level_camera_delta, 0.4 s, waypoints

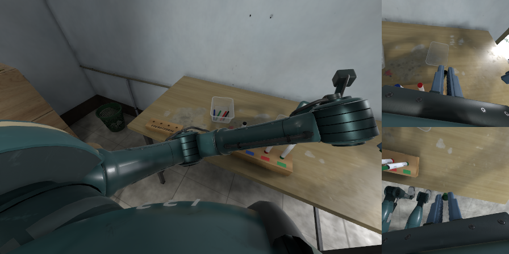R 479 273 202, -1 100 -1, 100 1 -2, 12. L 340 266 284, 54 57 62, 75 0 -66, 8. Base. Camera 495, 0 72 70, 100 0 0

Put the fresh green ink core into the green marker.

R500500500500500500488 L499509501500500500492 B500500500
